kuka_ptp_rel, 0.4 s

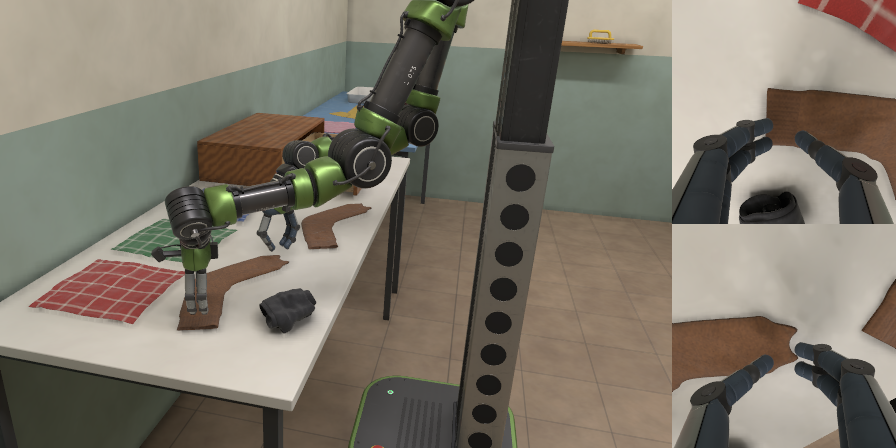R joints -40 7 81 11 -49 163, 449 109 50, -1 0 -100, -61 -80 0, 22, tips 0 -20 145, 12 20 146, -12 18 146. L joints 35 19 64 38 -95 73, 511 441 51, 0 0 -100, 33 -94 0, 23, tips 0 21 145, 12 -20 146, -12 -20 147. Torso joints 751. Base. Camera 30 1386 642, 19 -91 -37, -98 -22 3

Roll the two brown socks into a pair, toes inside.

R: PTP_REL {A1 0.00, A2 0.08, A3 -0.41, A4 0.04, A5 0.31, A6 -0.07}
R: GRIP(22.8)
R: SET_thumb({thumb_x 0.0, thumb_y -3.6, thumb_z 1.8})
R: SET_index({index_x 0.0, index_y 2.4, index_z 1.0})
R: SET_middle({middle_x 0.0, middle_y 4.0, middle_z 0.6})
L: PTP_REL {A1 -0.02, A2 0.22, A3 -0.69, A4 -0.02, A5 0.37, A6 -0.26}
L: GRIP(23.8)
L: SET_index({index_x 0.0, index_y 1.2, index_z 0.0})
